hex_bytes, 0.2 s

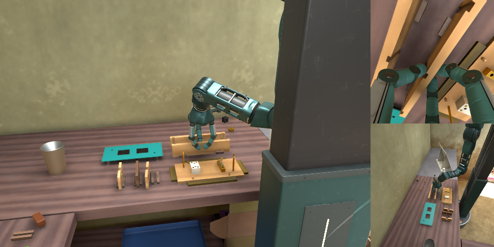R 46 490 949, 0 100 0, 14 0 -99, 16, tips 0 -19 153, 14 8 152, -11 6 154. Base. Camera 534, -1 39 92, 100 3 0

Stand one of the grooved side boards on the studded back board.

800800800800800800FF880080080080080080081E7EF800800800800
